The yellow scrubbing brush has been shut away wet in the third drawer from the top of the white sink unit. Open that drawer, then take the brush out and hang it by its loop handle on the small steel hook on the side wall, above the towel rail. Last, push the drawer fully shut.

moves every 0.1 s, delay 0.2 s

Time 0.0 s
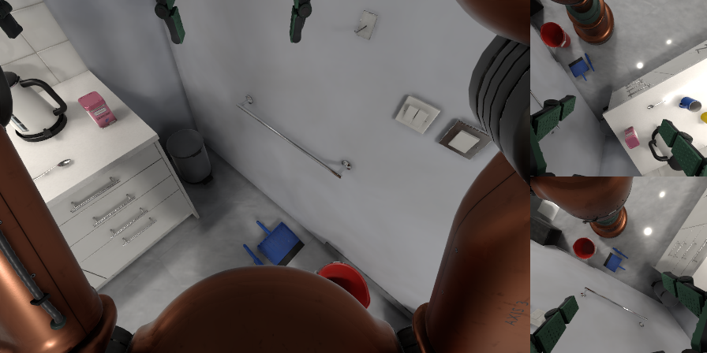C557 R493544331500600500400500499138e548522276 L382555353500600500400500499138e430531291

hold
R500503500 L500503500
R500509501e502509503 L500510501e502509503
R501519502e504518506 L501519501e505518506
R501528502e507526509 L501528502e509526508
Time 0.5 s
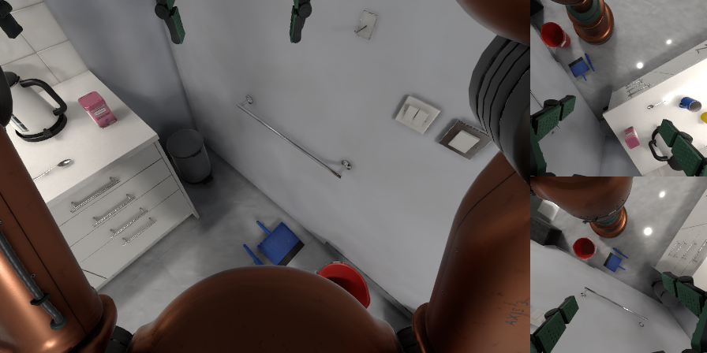C557 R493545331500600500400500498138e548522276 L382555353500600500400500499138e431531291

R501534502e511528510 L501534502e513529510
R500533501e511528510 L500533501e513529510
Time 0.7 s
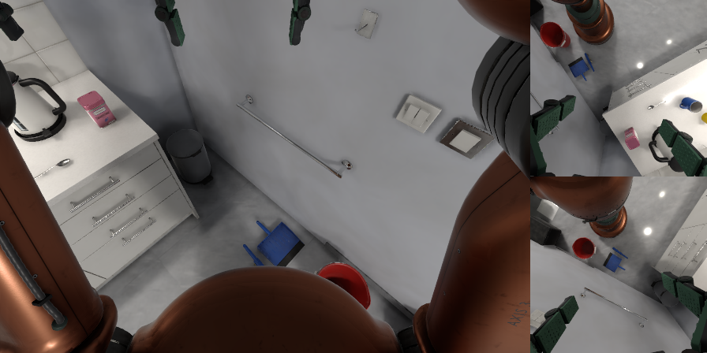C557 R493545331500600500400500498138e549522276 L382555353500600500400500498138e431531291

R500530499e510528509 L500529499e511528509
R500526498e507527508 L500525498e508527508
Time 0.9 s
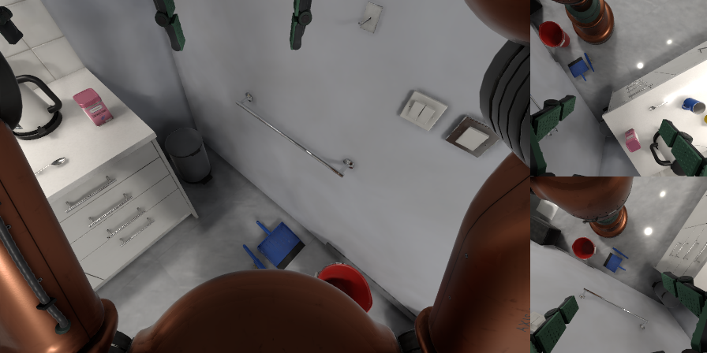C557 R493546329500600500400500499138e550522275 L382556351500600500400500499138e434531290

R500522498e505527507 L500522498e505526507
R501515497e501523505 L501515498e502522505
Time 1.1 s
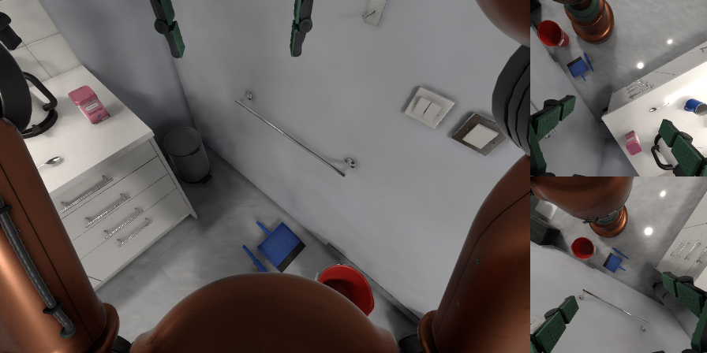C557 R493547326500600500400500498138e552522274 L382557348500600500400500499138e436531289

R501507497 L501506497
hold
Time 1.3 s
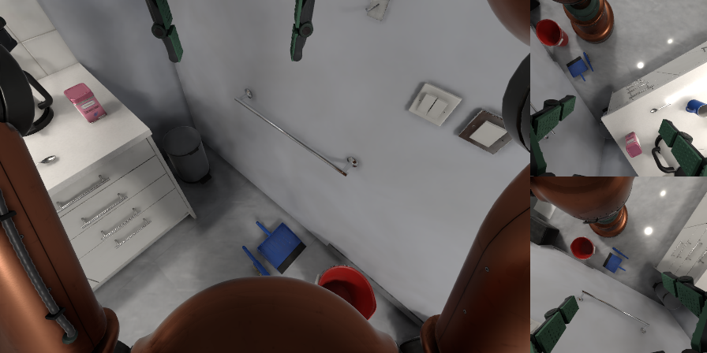C557 R493546324500600500400500499138e553521273 L382556345500600500400500499138e437531288

hold
hold
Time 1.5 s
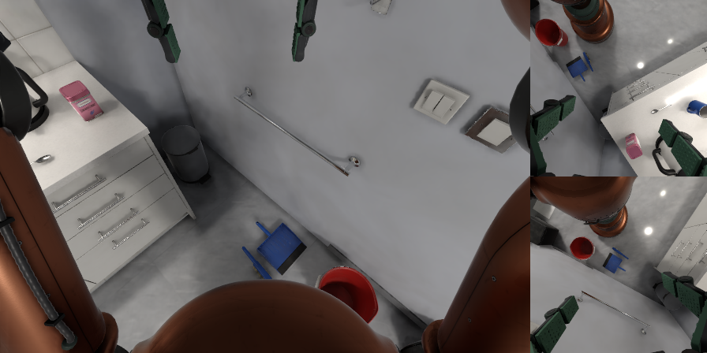C557 R494544321500600500400500499138e554521271 L383555343500600500400500498138e437531286

hold
hold
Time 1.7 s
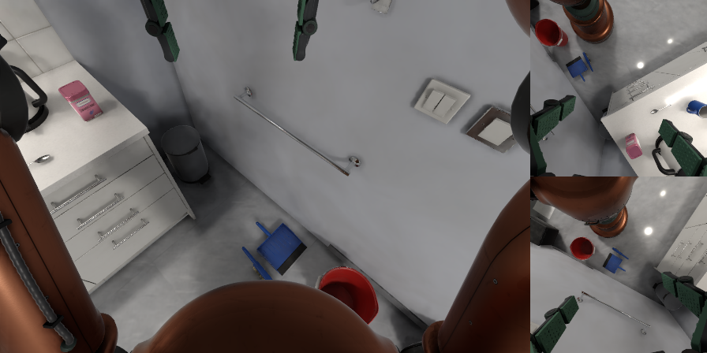C557 R494544321500600500400500498138e553521271 L383554342500600501400500499138e437530286

R513510502499499502500e525503509 L489518495495503502496
R527520504498497504500e550507519 L477536488491506504491
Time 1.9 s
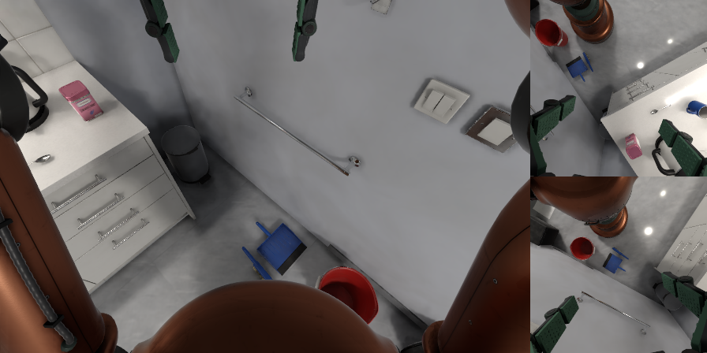C557 R494544321500600500400500498138e554521271 L382554342500600500400500498138e437531286

R543531507497496506500e574515528 L466555483486509506500
R553537511496496507500 L462563481483510507493
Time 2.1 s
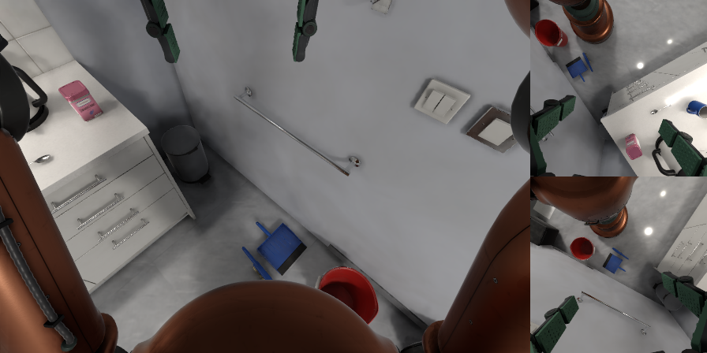C557 R494545321500600500400500498138e555521271 L382555342499600499400499499137e438531286

R556540509496496507500 L458568478482511507500e506519524
R556541507496495506500 L455569476481512508493e505521525
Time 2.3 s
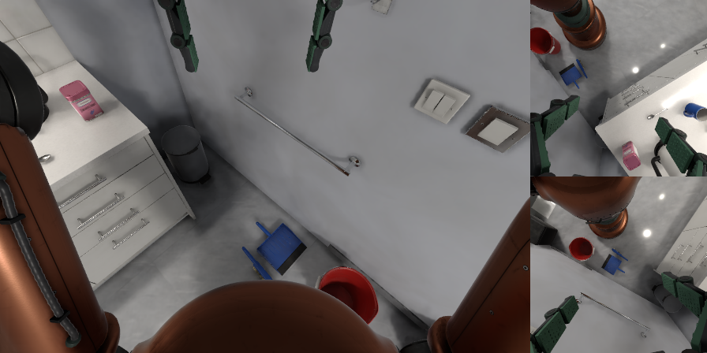C557 R501550322497600498400497496138e567523276 L376564340496600492400497504129e439532289

R555541505496495506500 L455570476481513508500e505523525
R555542505496496505500 L456571478481514509492e505527527
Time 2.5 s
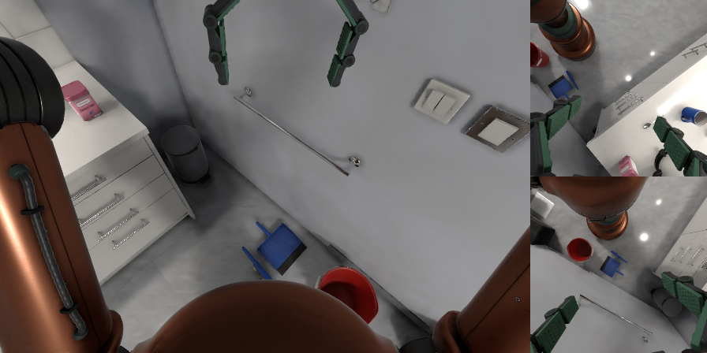C557 R510556324493600496400492494138e580527279 L369575336492598482401494511124e440536292

R556543505496497505500 L458572479480514510500e506531529
R556544504497497504500 L459572479480515510492e506534530
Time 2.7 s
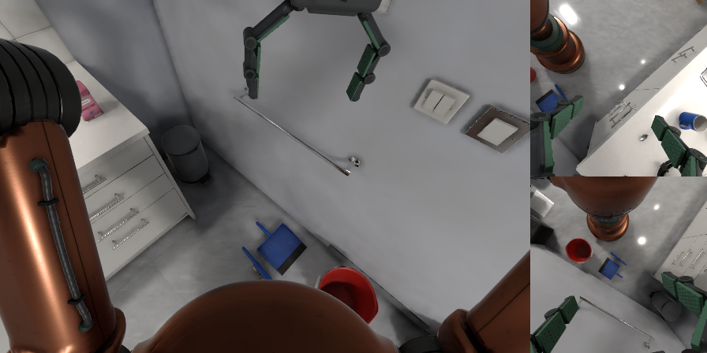C557 R519564325489599494401489491138e593531280 L362587332486595472402491519119e440539297

R555543502498497504500 L458572479479516510500e506538531
R555543500498497503500 L459573479479517510491e506542531
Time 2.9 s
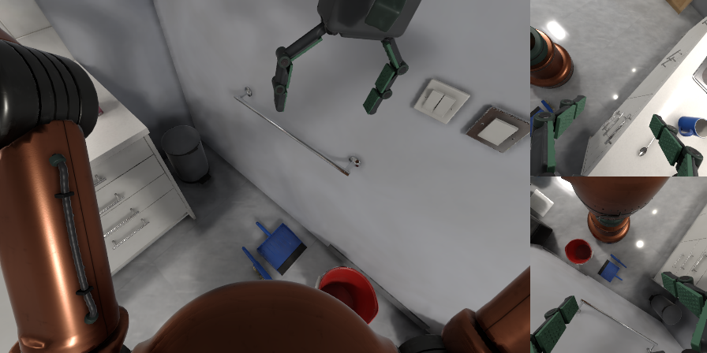C557 R529571326486599491402485489138e603536279 L354599329479591463405489528113e441544301

R555544500498498502500 L461574481479519511500e508546531
R555546499498499501500 L462574482479520511491e508551531
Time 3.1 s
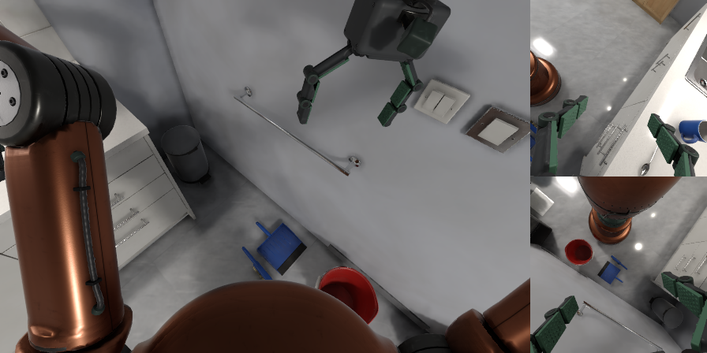C557 R538578326484598490402482488138e612541277 L347612325471584455408488538108e441550307

R553546497499499501500 L464573484478521511500e508556530
R553546495 L466571484478521511492e509563529
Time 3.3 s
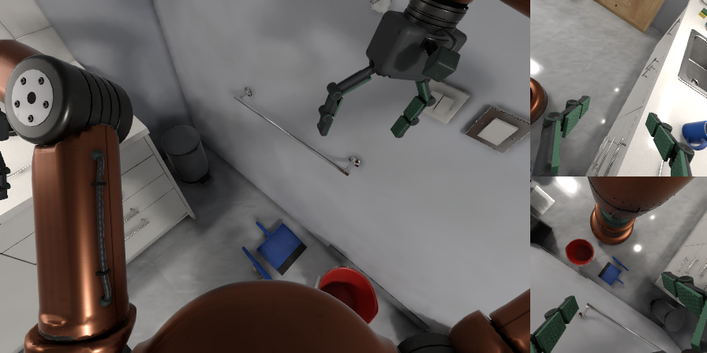C557 R548586326482598488403481486138e621547275 L340624322461576448413488548100e442558312

R552546493500500499500 L469570486479521511500e509566526
R552546492 L471568487479522511491
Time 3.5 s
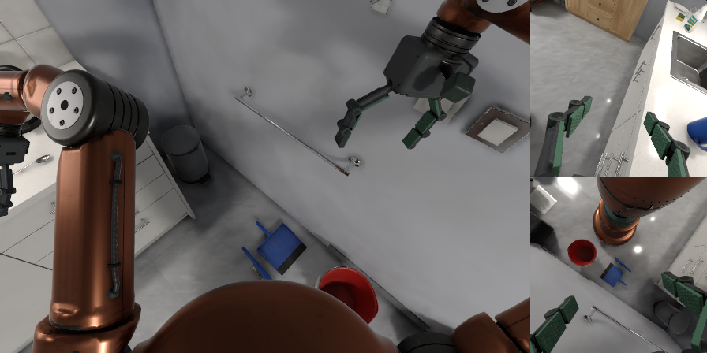C557 R557594326481597487403479486138e628552271 L334636319450566444420490559095e443567317

R552547491501501498500 L474565489480522510500
R551547489502502497500 L477563490480523510491
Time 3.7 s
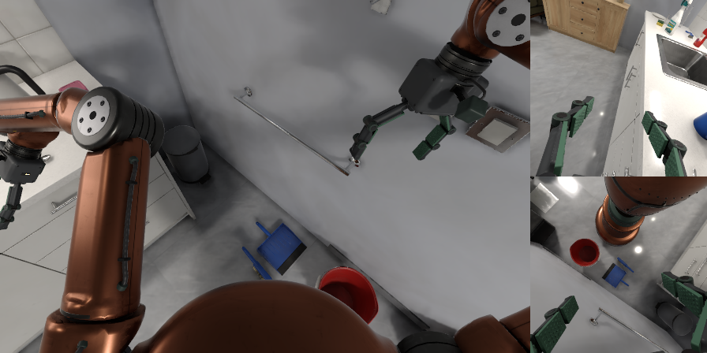C557 R566602325481597487403479486138e634558267 L329648316440556443428494570089e444578322

R550548487502503496500 L479561492480523509500
R549547485502503495500 L482560493480524509492
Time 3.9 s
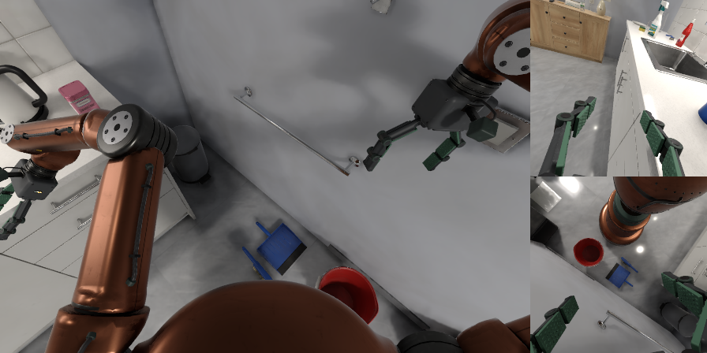C557 R574610324481597488403480486138e640563262 L324659314430545445438499578083e446590325

R543543485502503495500 L484558494480524509500
R536536486503503495500 L486556495480524509493e519597484
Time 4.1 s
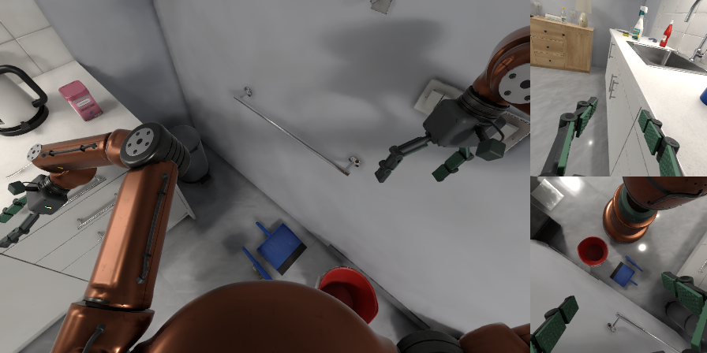C557 R583618322483598489403482487138e644569257 L320669313421534450448506585077e448605327

R531532487503503495500 L488554496481524509500e519598475
R529530487503503495500 L490552498481524509493
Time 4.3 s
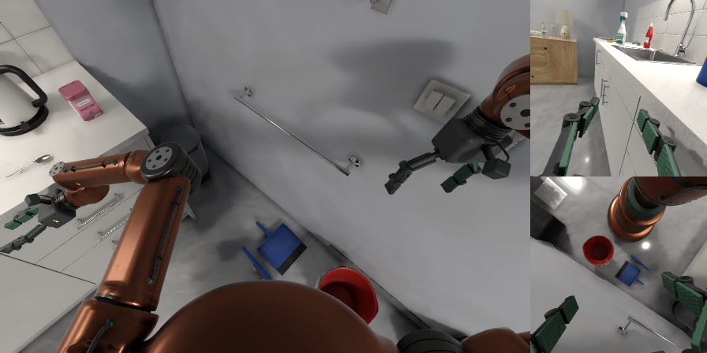C557 R591626319485598491402484489138e648574251 L317679311413524457460514590071e451620327

R533535484503504493500 L492551499481525508500
R537540480504505492500 L495549500481525508494
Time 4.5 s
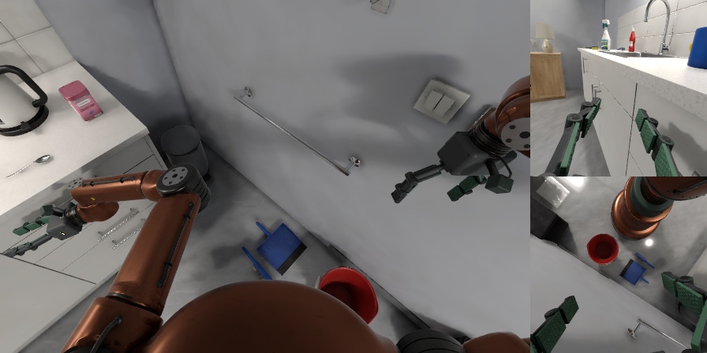C557 R597632317488599493401487490138e650578246 L315688311407515467471523593066e454637324

R537541478505506492500 L497548501481526507500
R532536480505505493500 L500547502481526507497
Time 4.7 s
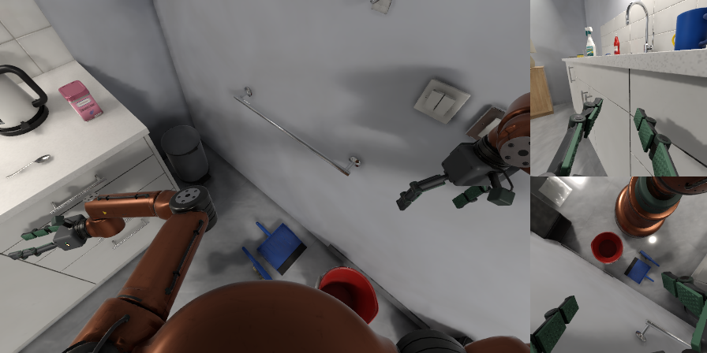C557 R602637315491599494401490492138e652582241 L313697310402507479483533593060e457653317

R520523487503503495500e503516476 L502546503481526507500
R510511494 L503545504482526507500
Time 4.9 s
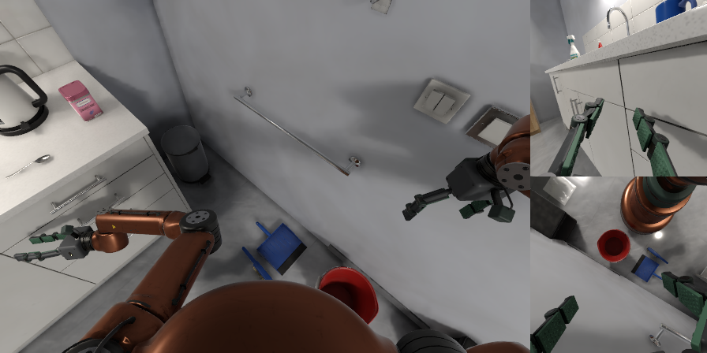C557 R608644311495600497400495495138e653586234 L312704310400502493494542590056e459669307

L505543504482526507500
L507541504483525506500
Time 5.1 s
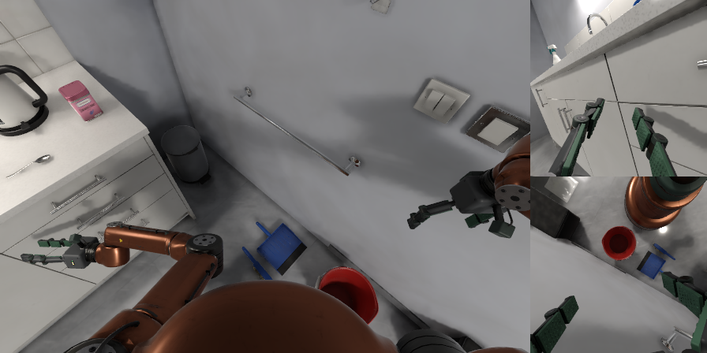C557 R613650308498600500400498498138e654589228 L312712311400498507505552585054e460683295

L507530503487519504500e489535437
L505517502493511502497e493517468
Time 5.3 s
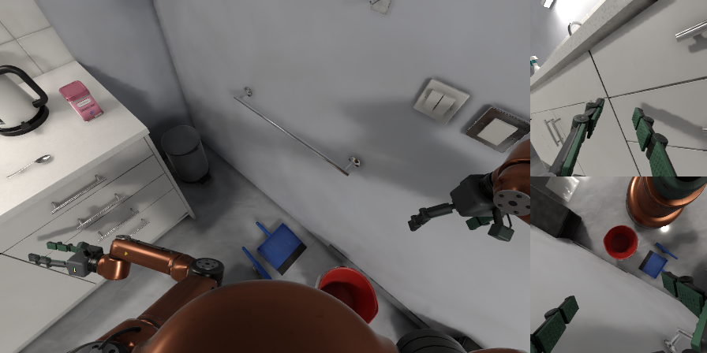C557 R614651308499600500400499498138e654590228 L312719312402495522514561578054e459694280

L502506503e497505490
L503510503495508502500e492509477
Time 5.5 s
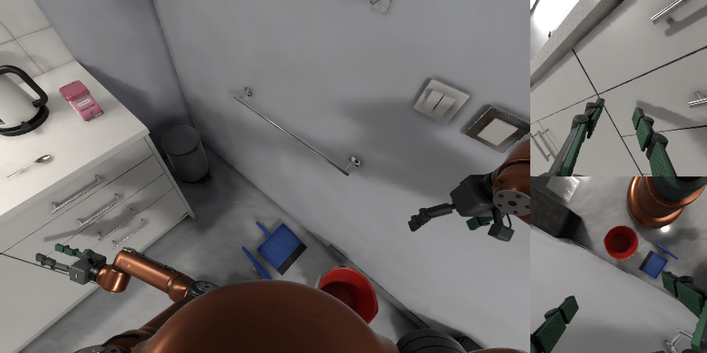C557 R614651308499600500400499498138e654591228 L314725312406495534521569569054e457701267

L505520504489515503500e483518453
R499500499 L508529504485521504500e476522434
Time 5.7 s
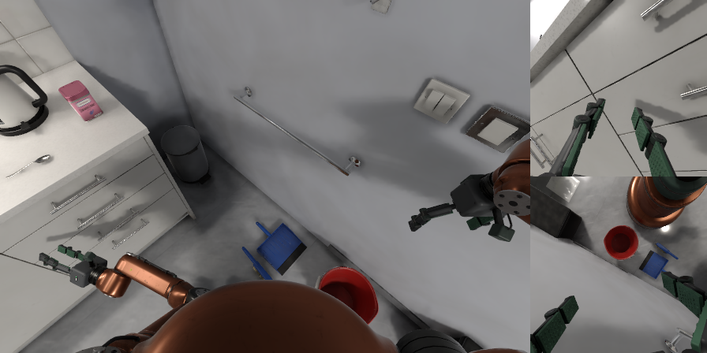C557 R614650308499600500400499498138e654591228 L314726312407495537524570567051e456702265

L510531506484523504500e470520428
L512531507484523504500e465515427
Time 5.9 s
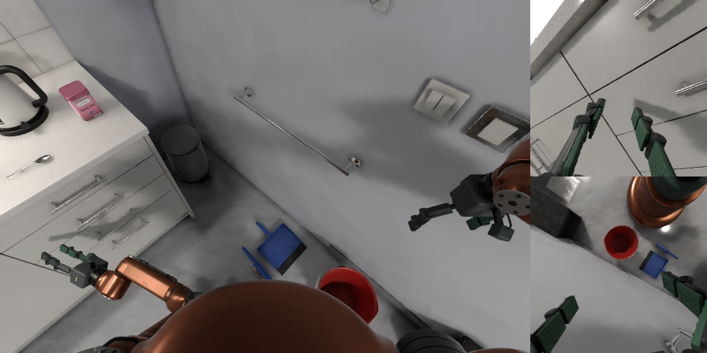C557 R614650308499600500400499498138e654590228 L315728313410496543526574562051e454704260

L514531507484524504500e460510427
L515531507483525504500
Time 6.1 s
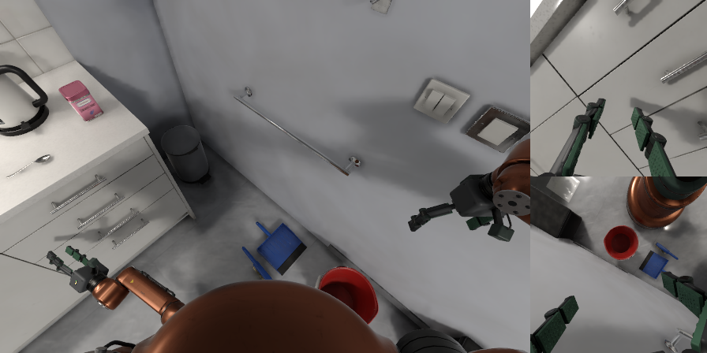C557 R614650308499600500400499498138e654590228 L316733314416498554532580551051e450708248

L517531508482526504500
L519530509481527504500
